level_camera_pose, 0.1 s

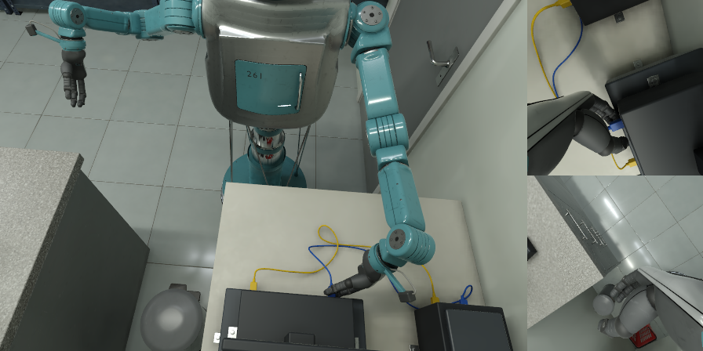R -530 756 673, 4 37 -93, -18 92 36, 45, tips 15 17 124, 21 77 125, 4 76 126. L 178 810 153, -87 41 -29, -38 -91 -14, 34, tips 15 -30 125, 21 -76 126, 4 -81 125. Base. Camera 936, 2 87 49, 100 -3 0
R367689418504537407482592536045t500500500i500500500m500500500 L544703288413541471462409486034t500500500i500500500m500500500 B500500500

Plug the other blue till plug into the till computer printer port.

L545703289413541471462409486034i500499500
